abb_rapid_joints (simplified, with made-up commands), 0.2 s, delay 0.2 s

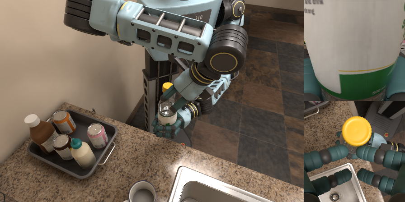R joints -48 146 58 93 -47 106 114, 403 -199 1233, -38 -18 -91, -42 91 0, 8, tips 19 -14 109, 19 10 107, -19 11 108, -19 -11 108. L joints 22 3 -57 92 -96 23 -157, 393 -248 1089, 18 -98 1, -98 -18 -8, 7, tips 19 11 131, 19 -12 129, -19 -11 129, -19 9 128. Torso joints 816. Camera 696 -393 1608, -62 25 -74, 38 93 0
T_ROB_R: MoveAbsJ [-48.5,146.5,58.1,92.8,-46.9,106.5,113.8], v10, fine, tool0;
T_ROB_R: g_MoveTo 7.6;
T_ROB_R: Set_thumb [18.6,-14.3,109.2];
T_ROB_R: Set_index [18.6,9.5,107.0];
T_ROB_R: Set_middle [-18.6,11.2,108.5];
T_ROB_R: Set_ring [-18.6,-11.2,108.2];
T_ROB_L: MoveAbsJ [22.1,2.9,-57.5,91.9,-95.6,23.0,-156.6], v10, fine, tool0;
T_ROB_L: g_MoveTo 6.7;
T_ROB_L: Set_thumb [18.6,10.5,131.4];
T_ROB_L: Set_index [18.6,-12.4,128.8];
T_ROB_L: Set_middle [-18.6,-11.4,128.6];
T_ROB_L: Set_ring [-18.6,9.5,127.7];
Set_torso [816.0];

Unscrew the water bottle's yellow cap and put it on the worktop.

T_ROB_R: MoveAbsJ [-42.8,139.0,62.8,101.4,-51.6,101.3,110.4], v200, fine, tool0;
T_ROB_R: g_MoveTo 40.1;
T_ROB_R: Set_thumb [18.5,-28.1,112.1];
T_ROB_R: Set_index [18.6,29.7,112.3];
T_ROB_R: Set_middle [-18.6,27.6,112.2];
T_ROB_R: Set_ring [-18.6,-27.5,112.0];
T_ROB_L: MoveAbsJ [22.0,2.7,-57.1,91.4,-94.2,23.7,-156.2], v10, fine, tool0;
T_ROB_L: g_MoveTo 0.0;
T_ROB_L: Set_thumb [18.6,3.5,129.3];
T_ROB_L: Set_index [18.6,-8.1,127.8];
T_ROB_L: Set_middle [-18.6,-6.0,126.7];
T_ROB_L: Set_ring [-18.6,6.7,126.9];
